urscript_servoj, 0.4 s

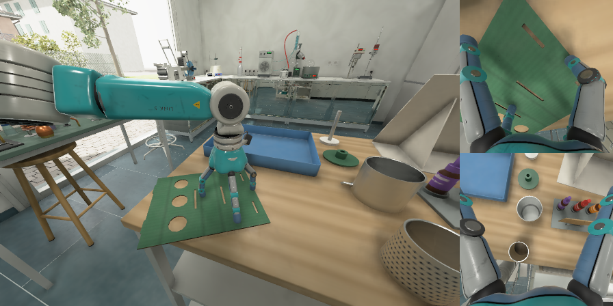R joints 42 64 -18 137 -114 106 14, 408 -296 267, 50 1 -87, -57 -75 -33, 126, tips 0 -105 99, 104 0 100, 0 104 100, -104 0 100. L joints 60 27 -68 86 -115 86 2, 444 90 14, -1 0 -100, 41 -91 0, 113, tips 0 63 123, 96 0 108, 0 -63 123, -96 0 108. Torso joints 519. Base. Head 13 30. Camera 164 21 288, 84 20 -50, 23 -97 0
servoj([0.7393, 1.1149, -0.3198, 2.3966, -1.9818, 1.8450, 0.2499]) # right
rq_move(0) # right
set_thumb([0.000, -0.105, 0.099]) # right
set_index([0.104, 0.000, 0.100]) # right
set_middle([0.000, 0.104, 0.100]) # right
set_ring([-0.104, 0.000, 0.100]) # right
servoj([1.0440, 0.4632, -1.1919, 1.5055, -2.0106, 1.5044, 0.0400]) # left
rq_move(27) # left
set_thumb([0.000, 0.063, 0.123]) # left
set_index([0.096, 0.000, 0.108]) # left
set_middle([0.000, -0.063, 0.123]) # left
set_ring([-0.096, 0.000, 0.108]) # left
set_torso([0.519])
set_base([0.000, 0.000, 0.0000])
set_head([0.2297, 0.5248])

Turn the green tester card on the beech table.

servoj([0.7412, 1.1137, -0.3213, 2.3952, -1.9821, 1.8459, 0.2499]) # right
set_index([0.105, 0.000, 0.099]) # right
set_middle([0.000, 0.105, 0.099]) # right
set_ring([-0.105, 0.000, 0.099]) # right
servoj([1.0349, 0.4607, -1.1986, 1.4989, -2.0168, 1.4931, 0.0347]) # left
rq_move(29) # left
set_thumb([0.000, 0.062, 0.122]) # left
set_ring([-0.097, 0.000, 0.109]) # left
set_base([0.000, 0.000, 0.0001])
